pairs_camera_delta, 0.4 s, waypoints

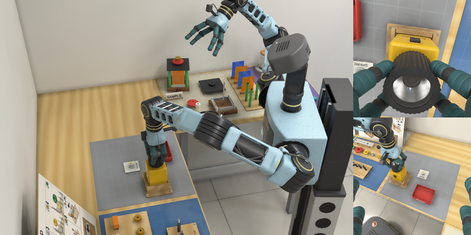R 93 -272 1731, -59 80 -3, -60 -42 68, 112, tips 19 -66 131, 19 66 131, -19 66 131, -19 -66 131. L -77 142 1711, 1 80 60, 35 56 -75, 37, tips 19 26 130, 19 -27 131, -19 -27 131, -19 26 130. Base. Camera 1302, -1 -79 -61

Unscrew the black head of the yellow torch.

R: position x=+1 y=+0 z=+0 rotation rx=+0.1 ry=-0.1 rz=+0.1 | L: position x=+1 y=+0 z=+0 rotation rx=+0.3 ry=+6.8 rz=+4.9 grip=+8 thumb thumb_x=+0 thumb_y=+4 thumb_z=+0 index index_x=+0 index_y=-5 index_z=+0 middle middle_x=+0 middle_y=-5 middle_z=+0 ring ring_x=+0 ring_y=+5 ring_z=+0 | base forward=+0 left=+0 turn_left=+0.0
